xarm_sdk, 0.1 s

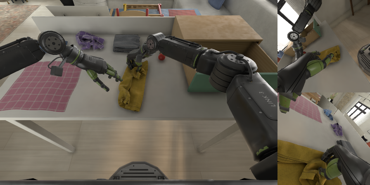R 626 24 870, 1 0 -100, 57 82 1, 24, tips 15 28 124, 21 67 125, 4 67 125, -12 62 122, -28 64 109. L 454 157 951, 0 0 -100, -17 98 -1, 32, tips 70 -72 98, 20 -129 111, 4 -111 127, -14 -81 120, -23 -58 98. Base. Head 0 54. Camera 97 2 1375, 59 0 -81, 0 -100 0
right.set_servo_cartesian([625.6, 23.7, 869.8, 179.5, 0.5, 145.5])
right.set_gripper_position(209)
right.move_thumb(15.3, 28.3, 124.3)
right.move_index(20.9, 66.5, 124.9)
right.move_middle(4.4, 67.3, 125.4)
right.move_ring(-12.4, 62.4, 121.8)
right.move_little(-28.0, 64.0, 108.8)
left.set_servo_cartesian([453.9, 157.5, 950.7, -179.7, 0.1, -170.0])
left.set_gripper_position(287)
left.move_thumb(70.3, -72.3, 98.3)
left.move_index(20.1, -128.6, 110.5)
left.move_middle(4.1, -110.7, 126.7)
left.move_ring(-14.5, -80.9, 120.5)
left.move_little(-23.1, -57.8, 98.4)
base.move(0.0, 0.0, 0.0)
head.move(0.0, 53.9)

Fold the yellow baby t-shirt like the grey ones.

right.set_servo_cartesian([625.0, 23.0, 868.0, 179.7, 0.5, 145.5])
right.set_gripper_position(197)
right.move_thumb(15.3, 27.9, 124.8)
right.move_index(20.9, 66.0, 124.9)
right.move_middle(4.4, 65.4, 125.4)
right.move_ring(-12.5, 61.3, 121.8)
right.move_little(-28.0, 62.7, 108.9)
left.set_servo_cartesian([454.1, 157.4, 950.7, -179.7, 0.1, -170.0])
left.set_gripper_position(235)
left.move_thumb(56.1, -103.8, 73.6)
left.move_index(26.0, -140.2, 100.4)
left.move_middle(4.7, -152.1, 103.3)
left.move_ring(-17.4, -138.8, 103.3)
left.move_little(-39.6, -122.7, 85.4)
